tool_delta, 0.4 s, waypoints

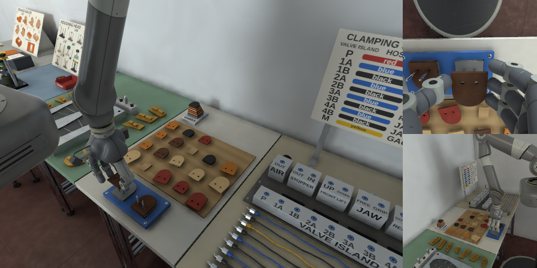R -252 558 515, -1 100 1, -76 -1 65, 53, tips 0 -40 176, 30 36 178, 0 37 178, -30 37 178. Base. Camera 1451, 0 60 80, 100 -1 0

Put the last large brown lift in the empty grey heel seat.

R500501507501497499485t500504499i500500500m500497499r500498500
